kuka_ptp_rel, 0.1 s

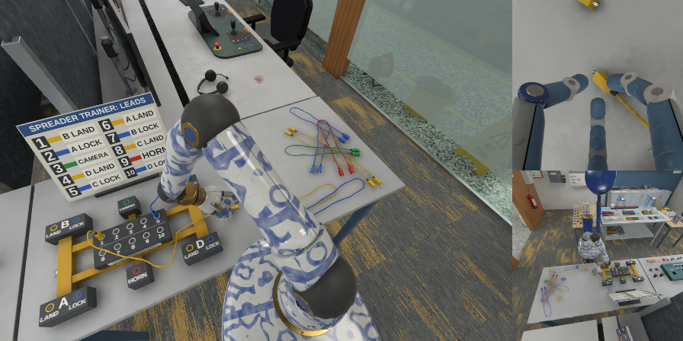R joints -28 51 17 110 -53 60 -14, 404 133 836, 9 -60 -79, -12 78 -61, 24, tips 0 -20 147, 18 10 147, -17 10 146. Torso joints 570. Base. Camera 10 134 1584, 56 -13 -81, -23 -97 0

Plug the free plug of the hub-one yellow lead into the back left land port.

PTP_REL {A1 -0.17, A2 0.62, A3 -0.48, A4 0.19, A5 -0.77, A6 -0.73, A7 0.65}
